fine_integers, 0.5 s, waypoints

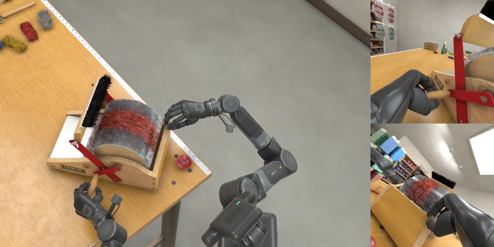R 272 -498 117, 73 30 -61, 56 23 79, 10, tips 16 36 123, 22 57 126, 4 67 125, -13 63 122, -28 56 109. L 516 -243 85, 2 -80 -60, -97 12 -20, 18, tips 15 -30 124, 22 -62 126, 4 -63 126, -12 -56 122, -28 -59 109. Camera 245 399 1541, -1 -54 -84, -100 -8 6
27192,-49755,11684,13590,20319,9989,1028,1643,3639,12334,2164,5670,12641,394,6663,12531,-1278,6344,12172,-2792,5643,10921,51560,-24303,8478,15075,-18889,9601,1776,1521,-2973,12439,2157,-6229,12584,360,-6270,12557,-1236,-5648,12185,-2770,-5886,10913

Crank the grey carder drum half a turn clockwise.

27395,-49705,11168,13654,20438,9954,0,1549,4061,12277,2108,5057,12428,357,6534,12488,-1276,6244,12163,-2778,5682,10919,53975,-24616,14308,15069,-18893,9587,256,1753,-5612,11481,2060,-4640,11986,457,-5528,12213,-1235,-5656,12183,-2690,-5893,10911
